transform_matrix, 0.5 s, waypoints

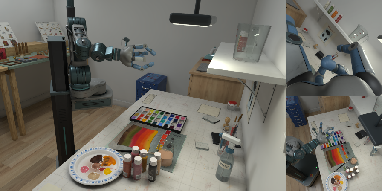R 276 -401 422, 95 -31 -7, -31 -95 -1, 84, tips 0 -126 136, 24 0 158, 0 -23 98, -25 0 158. Base. Camera -146 -1310 629, 36 85 -38, 93 -37 6
matrix: 0.063 -0.312 0.948 0.276 -0.031 -0.950 -0.310 -0.401 0.998 -0.010 -0.070 0.422; gripper: 0.084; thumb: 0.000 -0.126 0.136; index: 0.024 0.000 0.158; middle: 0.000 -0.023 0.098; ring: -0.025 0.000 0.158
base: 0.000 0.000 0.000

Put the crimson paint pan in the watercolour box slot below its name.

matrix: 0.063 -0.312 0.948 0.276 -0.031 -0.950 -0.311 -0.402 0.998 -0.010 -0.069 0.422; thumb: 0.000 -0.126 0.135; index: 0.024 0.000 0.157; ring: -0.024 0.000 0.157
base: 0.013 0.000 -0.065
